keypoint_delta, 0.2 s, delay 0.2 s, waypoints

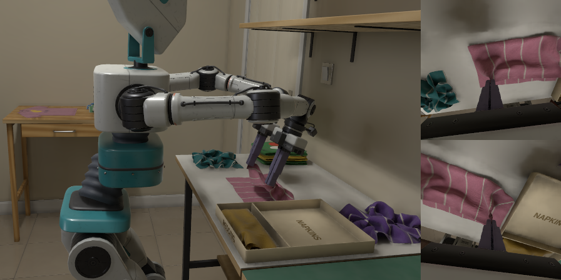R 212 435 1291, -33 94 -8, 38 6 -92, 2. L 168 436 1504, -33 94 -7, 22 0 -98, 2. Base. Camera 513, 1 23 97, 100 -5 0

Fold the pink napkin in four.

R474493478513504500511504508 L478498479513504506515504498 B500500500
